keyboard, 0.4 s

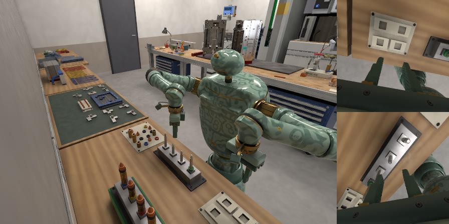R 22 515 727, 0 100 -2, 10 2 99, 41. L 234 491 437, 0 100 1, -58 -1 82, 40. Base. Camera 700, -1 48 88, 100 2 0

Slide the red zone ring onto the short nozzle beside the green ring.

R> a47 f20 w82 e4
